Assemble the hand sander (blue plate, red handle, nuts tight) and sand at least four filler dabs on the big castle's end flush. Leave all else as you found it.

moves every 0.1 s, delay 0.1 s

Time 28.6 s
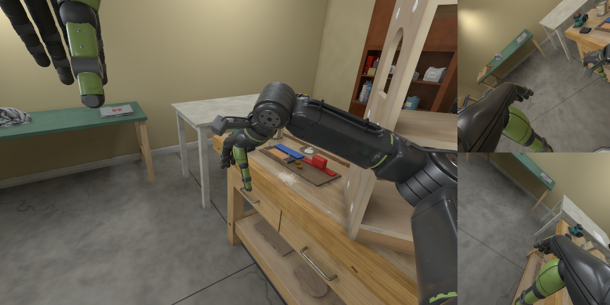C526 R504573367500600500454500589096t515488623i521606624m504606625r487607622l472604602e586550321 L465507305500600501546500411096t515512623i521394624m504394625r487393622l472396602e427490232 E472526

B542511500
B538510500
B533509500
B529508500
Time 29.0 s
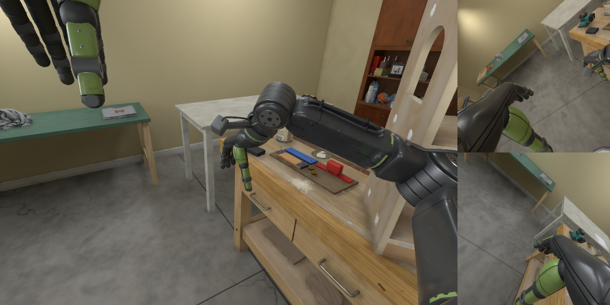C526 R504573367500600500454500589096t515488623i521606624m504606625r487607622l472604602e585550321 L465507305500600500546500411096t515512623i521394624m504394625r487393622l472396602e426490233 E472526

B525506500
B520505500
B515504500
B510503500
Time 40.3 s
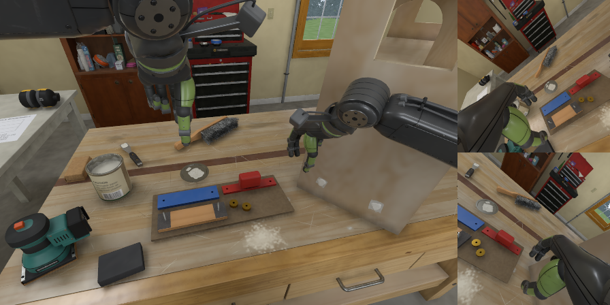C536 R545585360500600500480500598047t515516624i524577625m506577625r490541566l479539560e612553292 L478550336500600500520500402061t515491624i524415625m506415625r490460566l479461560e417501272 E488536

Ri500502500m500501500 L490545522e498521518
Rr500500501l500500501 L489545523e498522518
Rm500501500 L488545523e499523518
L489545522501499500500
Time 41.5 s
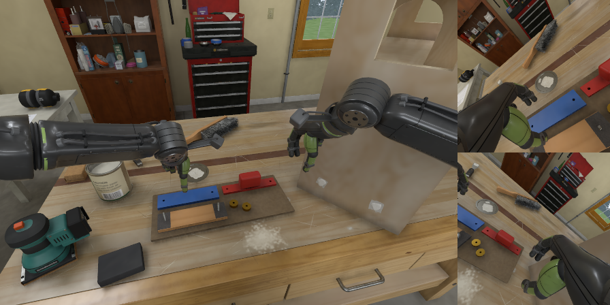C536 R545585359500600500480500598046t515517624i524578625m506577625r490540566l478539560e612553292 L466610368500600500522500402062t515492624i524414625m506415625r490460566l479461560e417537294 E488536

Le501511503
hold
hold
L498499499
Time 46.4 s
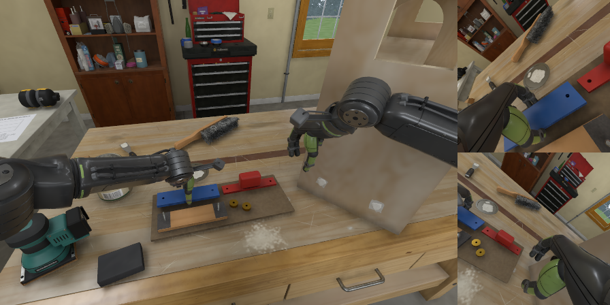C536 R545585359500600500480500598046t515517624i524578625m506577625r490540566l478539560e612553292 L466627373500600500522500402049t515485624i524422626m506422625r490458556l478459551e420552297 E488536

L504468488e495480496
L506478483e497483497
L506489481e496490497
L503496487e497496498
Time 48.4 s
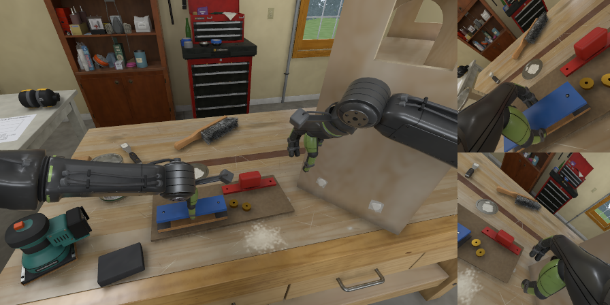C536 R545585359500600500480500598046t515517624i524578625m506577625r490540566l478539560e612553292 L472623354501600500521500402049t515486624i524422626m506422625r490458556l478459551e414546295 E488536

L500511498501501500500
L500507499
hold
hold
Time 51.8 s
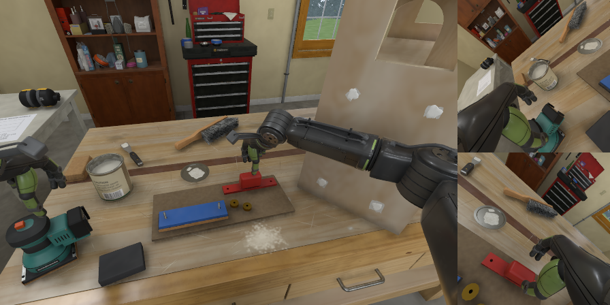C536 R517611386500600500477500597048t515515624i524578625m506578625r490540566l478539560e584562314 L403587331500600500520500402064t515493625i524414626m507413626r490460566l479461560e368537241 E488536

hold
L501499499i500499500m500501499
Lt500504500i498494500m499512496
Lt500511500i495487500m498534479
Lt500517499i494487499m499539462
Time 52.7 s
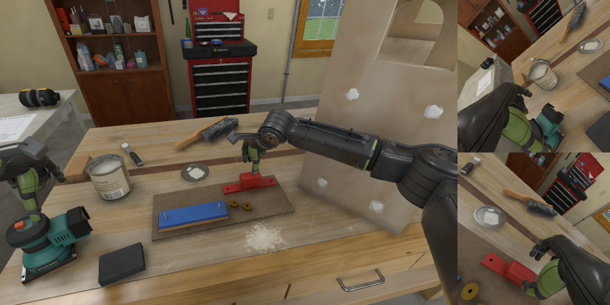C536 R517611386500600500477500597048t515515624i524578625m506578625r490540566l478539560e584562314 L403587331500600500520500402071t515511623i516395624m506457579r490460566l479461560e368537241 E488536

Lm500500495
hold
hold
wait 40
R501504499
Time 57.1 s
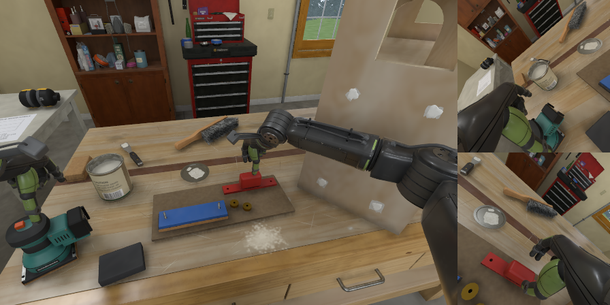C536 R517611386500600500477500597048t515515624i524578625m506578625r490540566l478539560e584562314 L403587331500600500520500402071t515512623i515395624m506457574r490460566l479461560e368537241 E488536

R501510499
R501517498
R501520498500501501500
R501519498
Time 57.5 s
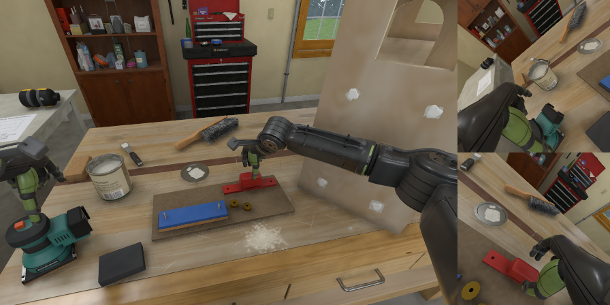C536 R517616385500600500478500597048t515515624i524578625m506578625r490540566l478539560e584564314 L403587331500600500520500402071t515512623i515395624m506457574r490460566l479461560e368537241 E488536

R501516499
R501511499
R501507499
R500503499
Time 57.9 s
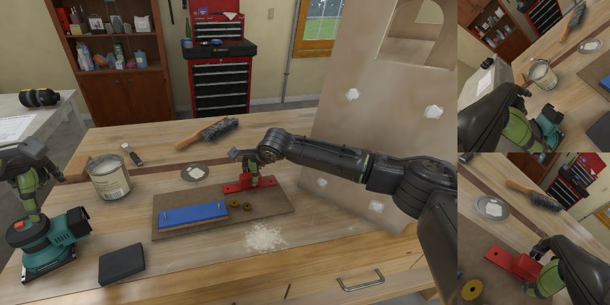C536 R518623385500600500478500598048t515515624i524578625m506578625r490540566l478539560e584568314 L403587331500600500520500402071t515512623i515395624m506457574r490460566l479461560e368537241 E488536

hold
hold
Rt500505500i500495500m500495500
hold
Rt500505500i500495500m500495500
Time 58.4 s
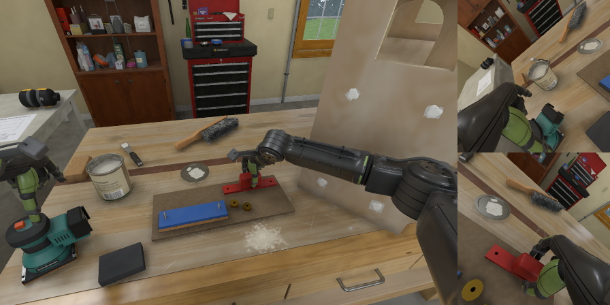C536 R518624385500600500478500598046t515516624i524578625m506577625r490540566l478539560e584568314 L403587331500600500520500402071t515512623i515395624m506457574r490460566l479461560e368537241 E488536

Rt500505500i500495500m500495500
Rt500504500i500495500m500495500
Rt500504500i500495500m500495500
Rt500504500i500495500m500495500
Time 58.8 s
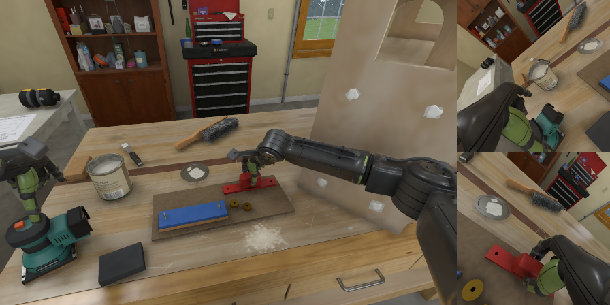C536 R517624385500600500478500598033t515522625i524571625m506571625r490540566l478539560e584568314 L403587331500600500520500402071t515512623i515395624m506457574r490460566l479461560e368537241 E488536

Rt500501500i500499500m500499500
Rt501508498i500497499m500497498r500500499l500500499
Rt501517495i499494498m500493497r500500497l501500497
Rt502522493i499490497m499490496
Rr500500497l501501497
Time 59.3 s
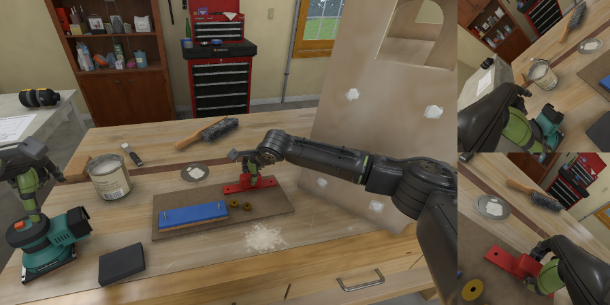C536 R517624385500600500478500598029t515525624i524568625m507568625r490540565l478539558e584568314 L403587331500600500520500402071t515512623i515395624m506457574r490460566l479461560e368537241 E488536

Rt502520494i499489497m499489496r500500497l501501497
hold
Rr500500497l500500498
hold
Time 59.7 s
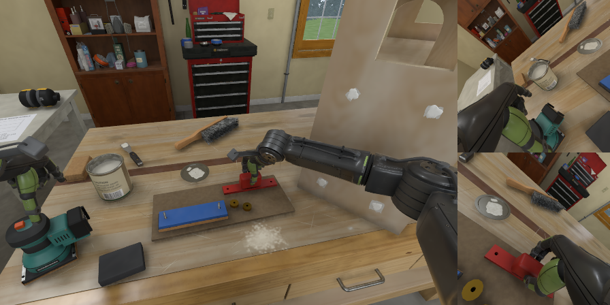C536 R517624385500600500478500598028t515525624i524568625m506568625r490540560l479540554e584568314 L403587331500600500520500402071t515512623i515395624m506457574r490460566l479461560e368537241 E488536

Rr500501497l500500498
R501495499
R501491499
R497482498t501520494r500501498l500501499e497490503
R493474496e497486503
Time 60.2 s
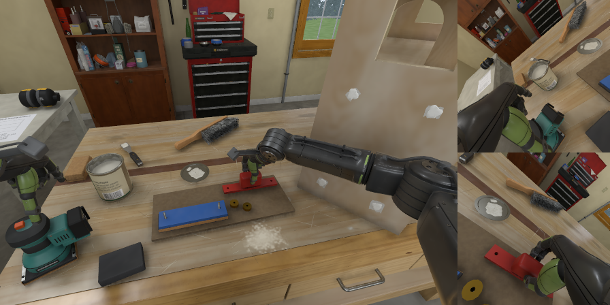C536 R518622385499600500478500598028t515525624i524568625m506568625r490541558l479540552e584568314 L403587331500600500520500402071t515512623i515395624m506457574r490460566l479461560e368537241 E488536

R486470493
R479472489r499501499l500501499
R467480484
R457490480
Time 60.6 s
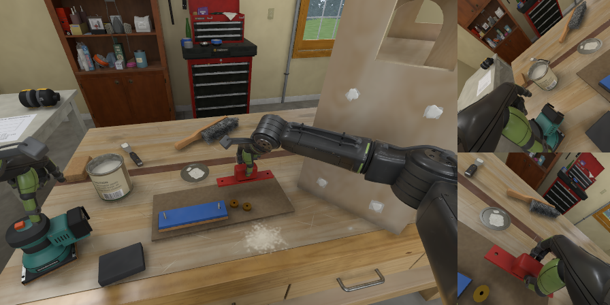C536 R512611383499600500478500598028t515525624i524568625m506568625r490542556l478541551e582562315 L403587331500600500520500402071t515512623i515395624m506457574r490460566l479461560e368537241 E488536

R451497477e467496511
R450498476 Le501497501
R449498476
R449499476500499500500
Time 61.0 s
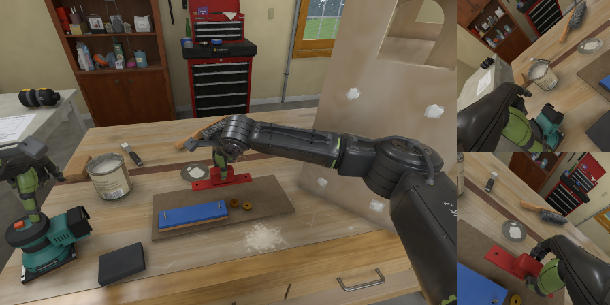C536 R491609374500600500479500598028t515525624i524568625m506568625r490542556l478542551e569560320 L403587331500600500520500402071t515512623i515395624m506457574r490460566l479461560e369537241 E488536

R457500479
R469498485
R483498491
R495499496
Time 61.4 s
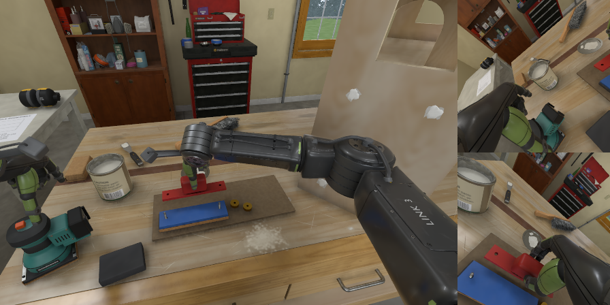C536 R472609366500600500478500598028t515525624i524568625m506568625r490542556l478542551e554561322 L403587331500600500520500402071t515512623i515395624m506457574r490460566l479461560e369536241 E488536

hold
hold
hold
hold
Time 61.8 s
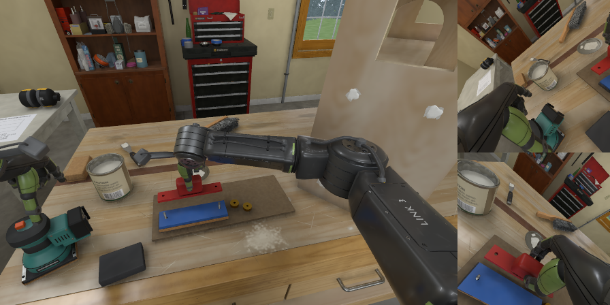C536 R471609365500600500478500598028t515525624i524568625m506568625r490542556l478542551e552561322 L404587331500600500520500402071t515512623i515395624m506457574r490460566l479461560e369536241 E488536

hold
hold
hold
R504499490
R505500481
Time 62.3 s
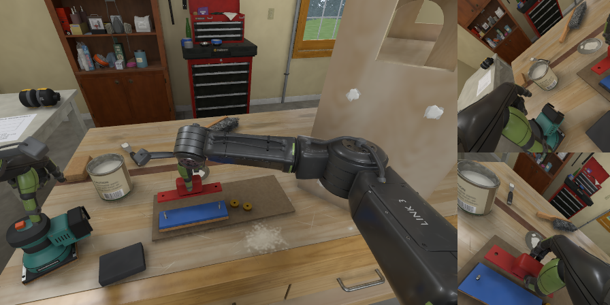C536 R471609365500600500478500597028t515525624i524568625m506568625r490542556l478542551e552561322 L403587331500600500520500402071t515512623i515395624m506457574r490460566l479461560e369536241 E488536

R507501475
R507502474499500500500e508499500
R505503481
R503504492
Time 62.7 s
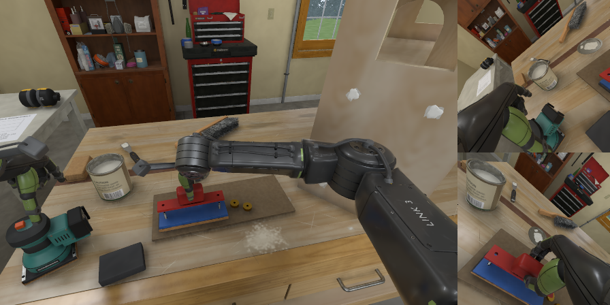C536 R473610356500600500478500597028t515525624i524568625m506568625r490542556l478542551e556561322 L403586331500600500520500402071t515512623i515395624m506457574r490460566l479461560e369536241 E488536

R501505498
R501509499
R501511499
R501513499
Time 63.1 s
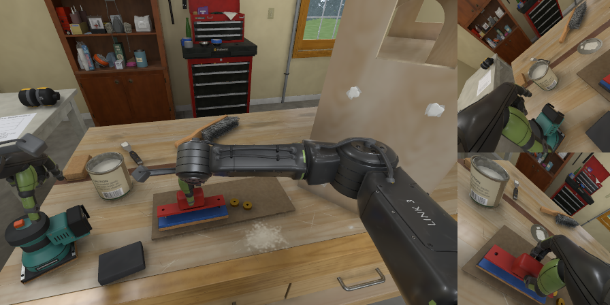C536 R473612354500600500478500597028t515525624i524568625m506568625r490542556l478542551e556562322 L403586331500600500520500402071t515512623i515395624m506457574r490460566l479461560e369536241 E488536

R501510499
R502507499
R502503499
hold
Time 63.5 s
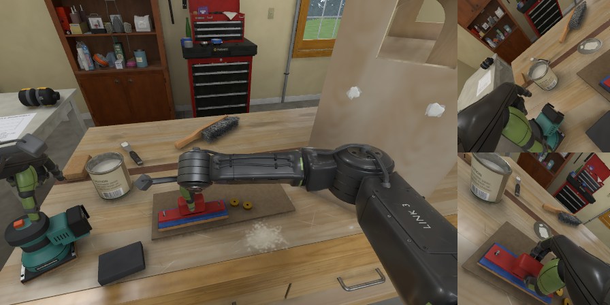C536 R473617354500600500478500597028t515525624i524568625m506568625r490542556l478542551e556565322 L403586331500600500520500402071t515512623i515395624m506457574r490460566l479461560e369536241 E488536

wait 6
Rt501517496i498491498m500492498
Rt501507498i499496499m500496499
Rt500499500i500501500m500501500
Rt500497500i501503500m500503500
Rt500496500i501505500m500505500
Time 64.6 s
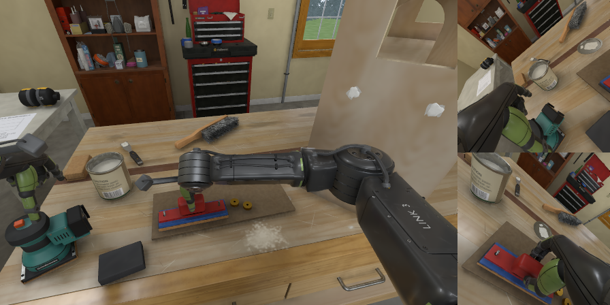C536 R473617354500600500478500597030t515524624i523568625m506568625r490542556l478542551e556565322 L403586331500600500520500402071t515512623i515395624m506457574r490460566l479461560e369536241 E488536

Rt500493500i500508500m500508500r500500503l500499503
Rr500499504
Rr500498507l501498506
Rt500499500l500499503
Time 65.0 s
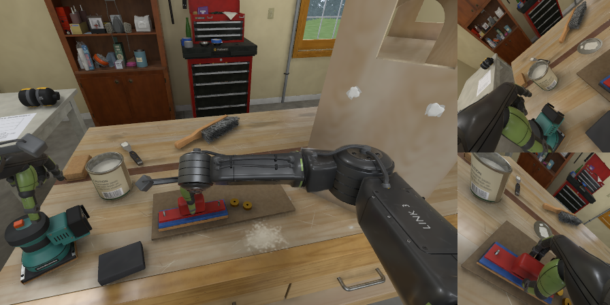C536 R473617354500600500478500597044t515517624i524576625m506576625r490542558l478541553e556565322 L403586331500600500520500402071t515512623i515395624m506457574r490460566l479461560e369536241 E488536

R501494499r500500504l500500503
R501489499r500500502l500500502
R501481500r500500502
R501475500
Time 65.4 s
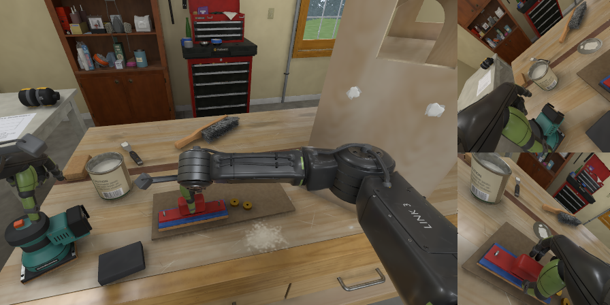C536 R473615354500600500478500597046t515516624i524577625m506577625r490541564l478540557e556564322 L403586331500600500520500402071t515512623i515395624m506457574r490460566l479461560e369536241 E488536

R501477499r500500502l501500501
R501483499
R501491499
R501496499l500499501
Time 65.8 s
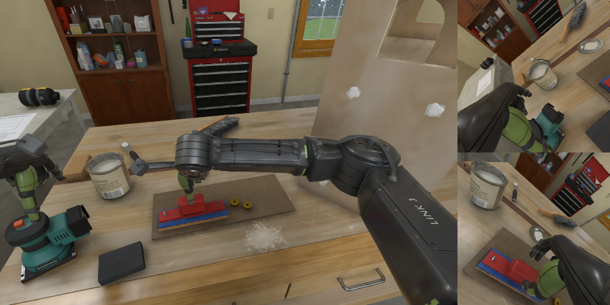C536 R473606354500600500478500597046t515516624i524577625m506577625r490541566l478540559e556560322 L403586331500600500520500402071t515512623i515395624m506457574r490460566l479461560e369536241 E488536

hold
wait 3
R502499500
hold
hold
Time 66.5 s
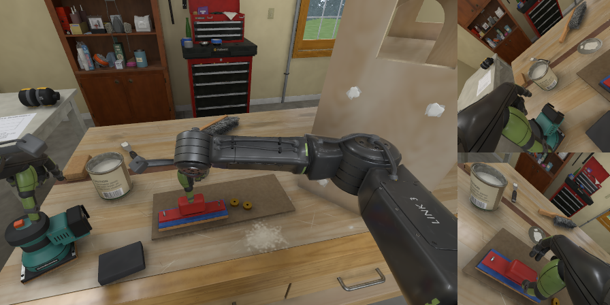C536 R473606354500600500478500597046t515516624i524577625m506577625r490541566l478539560e556560322 L403586331500600500520500402071t515512623i515395624m506457574r490460566l479461560e369536241 E488536

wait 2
Ri500501501
Rt500495502i499507502m499492497
Rt500485502i496516502m499475483
Rt501478500i494520500m500468463
Rt500478497i494519497m501477457
Rt500485497i495512496m501491472
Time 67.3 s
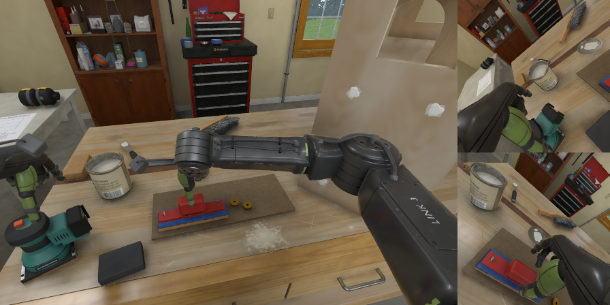C536 R473606354500600500478500597055t515503626i520593627m505552607r490541566l478539560e556560322 L403586331500600500520500402071t515512623i515395624m506457574r490460566l479461560e369536241 E488536

Rm501500486
Rm500500494
hold
hold
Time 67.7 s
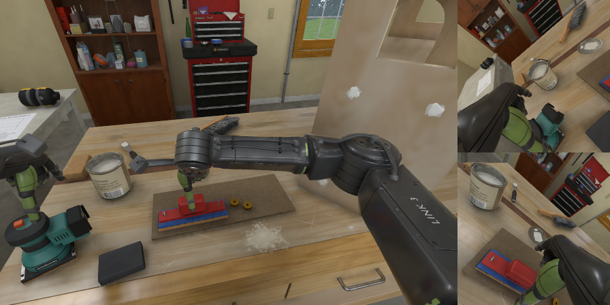C536 R473606354500600500478500597070t515488623i515601625m506544576r490541566l478539560e556560322 L403586331500600500520500402071t515512623i515395624m506457574r490460566l479461560e369536241 E488536

hold
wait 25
R514497502501499501500t500510501i500490500 L511502502500502500500t500484502i500516502
R529495505501497501500t500512501i500489500e528498497 L523506506500503500500t500483502i500518502
R545493509500496500500t500515501i500490500e544496493 L538509512500505500500t500485501i500515501
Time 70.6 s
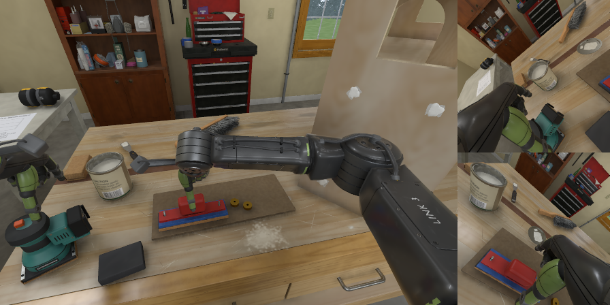C536 R475605355500600500477500597067t515490624i515600626m506544574r490541566l478539560e559560322 L405586332501600500519500402066t515509624i515398625m506457574r490460566l479461560e370536242 E488536

R556492511500495500500t500513500i500490499e552495488 L548511515500506500500t500489500i500511500
R560491512500495500500t500513500i500488500e555496483 L552512516500507500500t500489500i500511500
R560491512500495500500t500513500i500488500e553497479 L553511516501507500500t500488500i500511500
R558490511500495500500t500511500i500495500 L551510516501507500500t500495500i500502500
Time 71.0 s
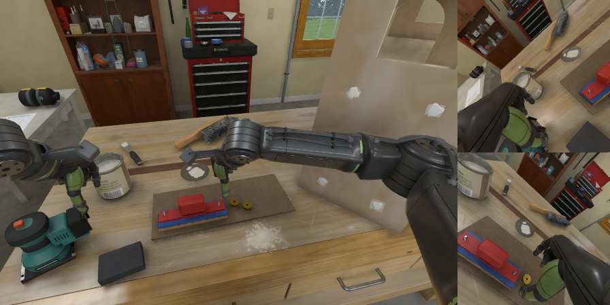C536 R497603359499600500470500596041t515508624i515584625m506544574r490541566l478539560e580558316 L423592338500600499510499401038t515490625i515418626m506457574r490460566l479461560e375532256 E488536

R558491511500495500500t500503500i500496500 L551510516501507500500i500503500
R559490512500495499500t500502500 L551510516500507500500t500498500e531498538
R557491512500496499500t500499500 L551510516500507500500t500500499e534498536
R547492510501496500500t500505499i500494499m500500499r500500499l501500499 L552511517501507500500t500493499i500508499m500500499r500500499l500500499e536503535
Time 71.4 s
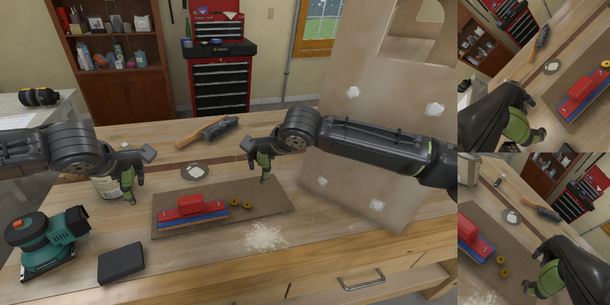C536 R522599364500600500463500593029t515516624i515576625m506544574r490541566l478539560e600557305 L446596345500600500500500400029t515484625i515424626m506457574r490460566l479461560e387531273 E488536

R533495506t500502500i500497500m500499500l501500500 L551511516501507500500t500498500i500501500m500500501r500500501l500501500e536507532
R517497503t500507499i500493499m500500499r500500498l501501499 L550511516500507499500m500500501l501500500e539508530
R504498500t500499501i500503501m500500501r500500501l500500501 L549510516500507499500r500500501l500500501
Rr500500501 L550510516501507499500t500501500
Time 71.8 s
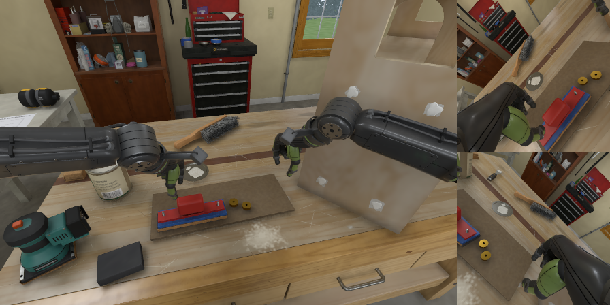C536 R537597367499600500459499591023t515520624i515572625m506543574r490541565l479539559e607557297 L468601353500600499489499401024t515481624i516426626m506457574r490460566l479461560e403533287 E488536

Rl500500501 L549511515501507500500
R499498498500499500500t500499500 L543514513501505500500e540514518
L538517511501503499500e537514514
L531521509l501500499
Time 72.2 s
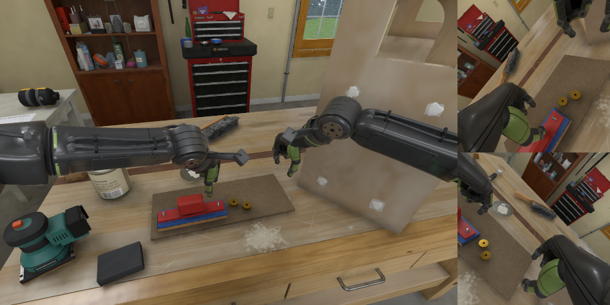C536 R537597367500600500459500591026t515518625i516575626m506543574r490540566l479539560e608556297 L490607359500600499480499402026t515482624i516425626m506457575r490460566l478461560e421539296 E488536

L525523507501501500500
L518518506e522522507
L513513504e513523504
L506506501
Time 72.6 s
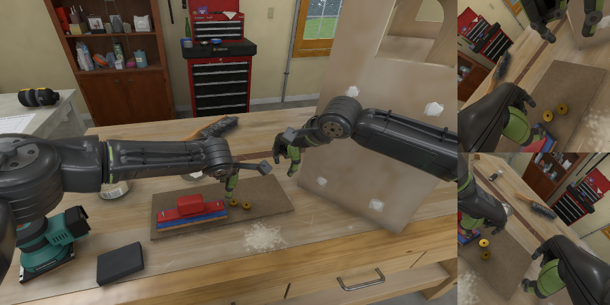C536 R537597367499600500459500591026t515518625i516575626m506543574r490541566l479539560e607556297 L501617363500600500478499402026t515482624i516425626m506457575r490460566l479461559e433547299 E488536

hold
hold
hold
hold
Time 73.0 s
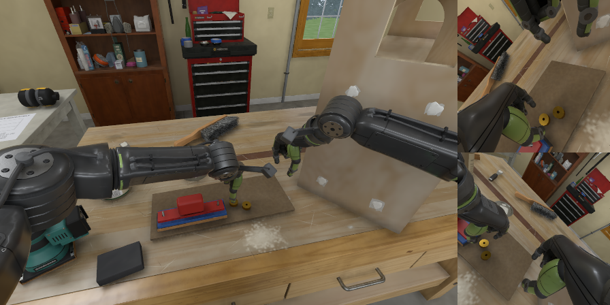C536 R537596367499600500459500591026t515518625i516575626m506543574r490541566l479539560e607556297 L503618364500600500478500402026t515482624i516425626m506457575r490460566l479461559e434550300 E488536

hold
R499499499 L498499499
R498499498
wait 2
R499499499
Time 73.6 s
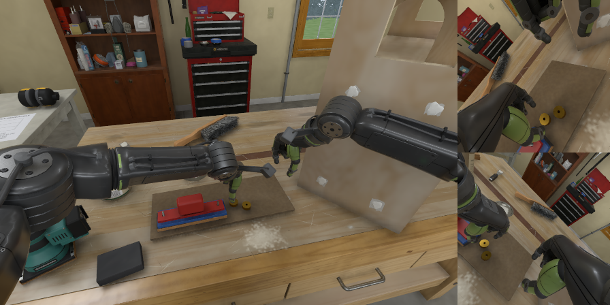C536 R537597367499600500459500591026t515518625i516575626m506543574r490541566l479539560e607556297 L503618364500600500478500402026t515482624i516425626m506457575r490460566l479461559e434550300 E488536

hold
L499502499
L499508500e501514501
L499514500e499524501
L498518500e499529500
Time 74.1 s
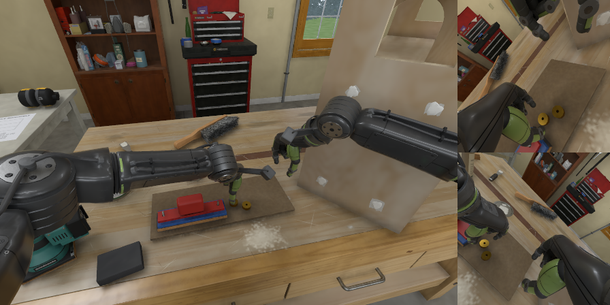C536 R537597367499600500459500591026t515518625i516575626m506543574r490541566l479539560e607556297 L503621364500600500478500402026t515482624i516425626m506457575r490460566l479461559e434552300 E488536

L499519500e501525499
L500516499e503519499
L500511499e503515499
L499510498e502514499
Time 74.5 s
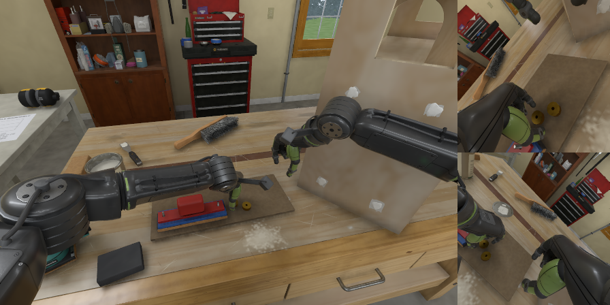C536 R537597367499600500459500591026t515518625i516575626m506543574r490541566l479539560e607556297 L503629365500600500478500402026t515482624i516425626m506457575r490460566l479461559e434563300 E488536

L499505499e501508499
L499503498e502504500
Li499499500e501504499
Li499499500
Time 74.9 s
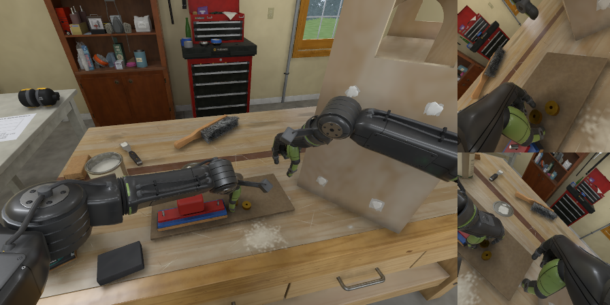C536 R537597367499600500459500591026t515518625i516575626m506543574r490541566l479539560e607557297 L503630365500600501478501402026t515482624i515426626m506457575r490460566l479461559e434566300 E488536

hold
L499501498
L499497498i500498500
L499496498t500495500i500505500e501503500
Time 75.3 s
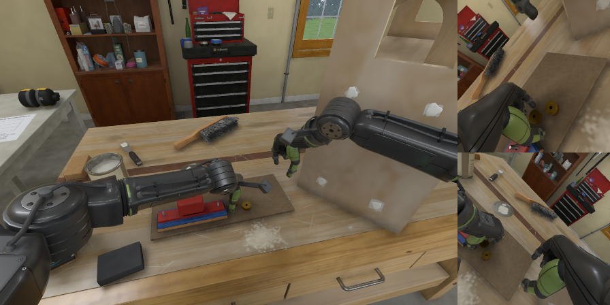C536 R537597367499600500459500591026t515518625i516575626m506543574r490541566l479539560e607557297 L503631365500600501478501402026t515482624i515426625m506457575r490460566l479461559e434567300 E488536

Li500505500
L499498498t500495500i500505500
Lt500496500i500505500
Lt500496500i500505500
